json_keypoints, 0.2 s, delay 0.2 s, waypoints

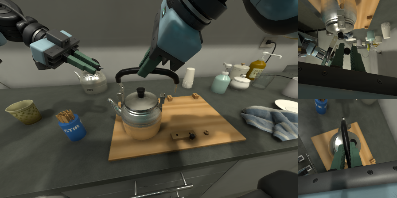R 401 -72 278, 57 35 -74, 82 -32 47, 13. L 531 65 251, -18 -80 -57, 89 -38 26, 16. Base. Head -15 34. Camera 179 -23 346, 80 -21 -56, -26 -97 0
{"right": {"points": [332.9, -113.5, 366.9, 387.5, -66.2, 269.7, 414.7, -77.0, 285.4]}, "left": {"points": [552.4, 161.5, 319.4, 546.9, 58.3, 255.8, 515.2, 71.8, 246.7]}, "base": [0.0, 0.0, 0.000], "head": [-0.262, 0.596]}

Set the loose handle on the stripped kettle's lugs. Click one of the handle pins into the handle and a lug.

{"right": {"points": [357.3, -90.2, 356.8, 419.7, -46.8, 263.4, 435.8, -53.2, 273.3]}, "left": {"points": [552.6, 160.4, 320.9, 539.7, 60.9, 254.3, 521.9, 68.8, 249.1]}, "base": [0.3, 0.0, 0.001], "head": [-0.262, 0.594]}
